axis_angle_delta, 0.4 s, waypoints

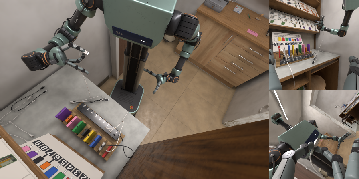R 322 -189 1337, -50 85 16, 44 41 -80, 46, tips 0 -8 143, 12 103 129, -12 7 143. L 165 169 1046, 56 -80 20, -81 -58 -5, 126, tips 0 96 132, 12 -103 128, -12 -103 128. Base. Camera 667 132 1848, -44 -3 -90, -32 94 12

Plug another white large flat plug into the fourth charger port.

right position: -4.3 7.1 6.2; rotation: -0.71 0.69 0.14 24.2; gripper: 3.2; thumb: 0.0 1.4 -0.8; index: 0.0 0.2 -0.2; middle: 0.0 -1.7 -0.9
left position: 0.0 0.0 0.0; thumb: 0.0 0.0 0.0; index: 0.0 0.0 0.0; middle: 0.0 0.0 0.0
base: 0.0 0.0 0.0
